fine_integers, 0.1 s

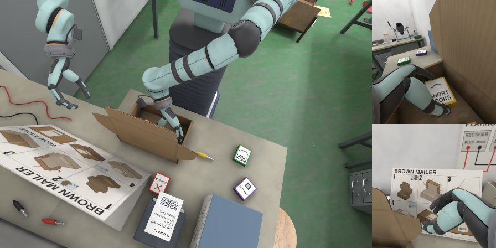R 658 -192 1073, 19 68 -70, 96 -27 0, 30, tips 13 18 105, 18 61 105, 4 60 105. L 608 42 901, 58 -4 -81, -7 -100 0, 62, tips 13 -4 105, 18 -77 106, 4 -79 105. Base. Camera 832 139 1552, -43 -7 -90, -36 93 10
65755,-19247,107349,-20178,-15335,-8367,2973,1313,1812,10455,1790,6053,10522,383,6037,10527,60760,4171,90072,29687,-1093,9559,6224,1260,-351,10470,1778,-7748,10622,394,-7922,10531,0,0,0

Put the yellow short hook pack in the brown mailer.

65722,-19237,107374,-20177,-15340,-8362,2986,1310,1828,10455,1788,6047,10571,381,6028,10531,60920,4166,87493,29645,-1140,9584,4764,1271,-1492,10460,1759,-7126,10674,401,-7272,10527,-6,1,3
